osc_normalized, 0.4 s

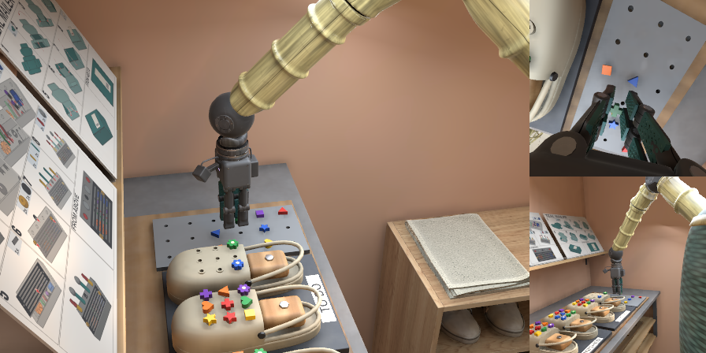R 780 -430 83, 1 0 -100, 34 -94 0, 20. Camera 657 692 870, 4 -85 -52, -100 -5 0

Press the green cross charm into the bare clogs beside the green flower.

[-0.014, 0.416, 0.360, 0.010, 0.004, -0.071, 0.75]
